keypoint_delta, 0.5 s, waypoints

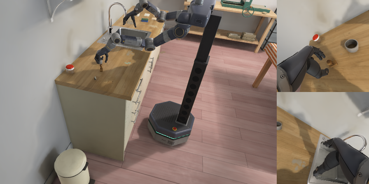R -34 622 1719, 0 100 0, -91 0 40, 96, tips 15 -12 123, 21 106 124, 4 106 125, -13 107 122, -28 104 102. L -238 800 1340, 0 100 0, 99 0 11, 40, tips 15 -19 124, 24 -75 125, 6 -75 125, -10 -40 66, -22 -39 60. Camera 1805, 5 64 77, 100 -7 0

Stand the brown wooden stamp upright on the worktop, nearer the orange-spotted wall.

R500500500500500499500500499 L489541505496500500505500501t500499500i500500500m500500500l500500500
